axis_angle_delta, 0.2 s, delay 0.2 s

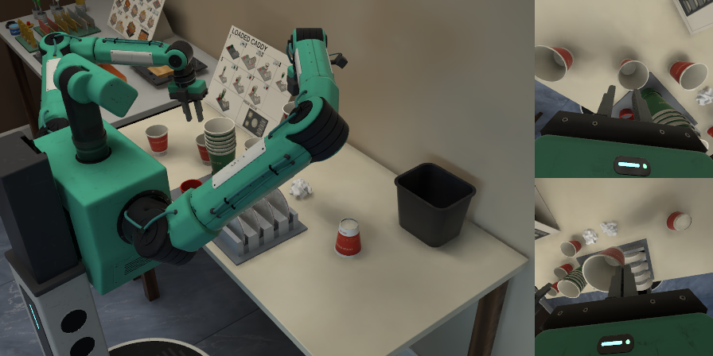R 575 -131 339, 2 13 -99, -20 -97 -13, 2. L 514 309 166, 6 -11 -99, 49 -86 12, 30. Camera -393 -1207 1191, 50 64 -59, 77 -64 -5

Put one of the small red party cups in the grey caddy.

right position: -7.3 9.2 1.8; rotation: -0.38 -0.15 -0.91 0.9; gripper: 0.0
left position: 0.0 1.2 -2.9; rotation: -0.44 -0.08 0.89 0.6
